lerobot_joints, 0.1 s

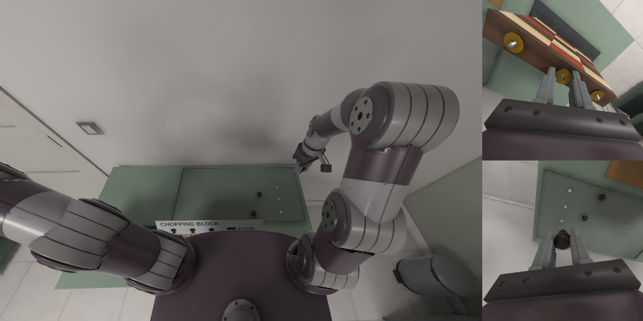R joints 9 15 9 118 0 37 -34, 387 -237 370, 0 0 -100, -44 90 0, 28. L joints 72 27 29 86 0 39 -46, 193 586 293, 0 -1 -100, -44 90 -1, 26. Torso joints 901. Base. Head 0 54. Camera 14 2 947, 58 0 -81, 0 -100 0
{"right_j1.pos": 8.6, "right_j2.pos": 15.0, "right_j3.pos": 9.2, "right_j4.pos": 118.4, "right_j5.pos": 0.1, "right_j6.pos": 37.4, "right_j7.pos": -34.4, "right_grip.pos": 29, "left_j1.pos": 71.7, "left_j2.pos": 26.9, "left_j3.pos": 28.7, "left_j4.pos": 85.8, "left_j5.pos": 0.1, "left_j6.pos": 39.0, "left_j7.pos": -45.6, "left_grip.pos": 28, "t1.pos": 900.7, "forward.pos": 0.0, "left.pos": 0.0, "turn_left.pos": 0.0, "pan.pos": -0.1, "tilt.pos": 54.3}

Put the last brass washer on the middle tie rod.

{"right_j1.pos": 8.6, "right_j2.pos": 15.0, "right_j3.pos": 9.2, "right_j4.pos": 118.4, "right_j5.pos": 0.1, "right_j6.pos": 37.5, "right_j7.pos": -34.4, "right_grip.pos": 0, "left_j1.pos": 71.7, "left_j2.pos": 27.2, "left_j3.pos": 28.8, "left_j4.pos": 85.6, "left_j5.pos": 0.1, "left_j6.pos": 38.6, "left_j7.pos": -45.6, "left_grip.pos": 0, "t1.pos": 900.7, "forward.pos": 0.0, "left.pos": -0.2, "turn_left.pos": 0.0, "pan.pos": 0.0, "tilt.pos": 54.3}
